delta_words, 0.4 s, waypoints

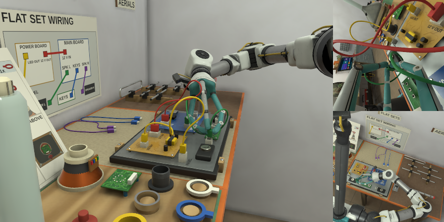R 105 230 621, -1 45 -89, 19 88 44, 8, tips 0 -7 200, 5 7 200, -15 4 206. Base. Camera 1042, 0 29 96, 100 -1 0

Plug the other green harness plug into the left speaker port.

R left 3 down 2 near 3 tipnear 1 ccw 4 tipright 4 close 8t500501500i488505498m514495495 B500500500
